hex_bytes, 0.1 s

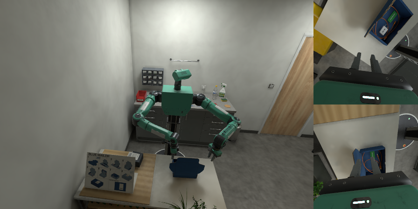R 162 1011 885, -1 100 1, 5 -1 100, 30. L 486 995 857, -14 99 0, -39 -6 92, 30. Base. Camera 2122, 1 49 87, 100 -2 0

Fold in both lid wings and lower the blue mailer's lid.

7E6772839800800800BA48717C282F7ED83293EBA5800800800
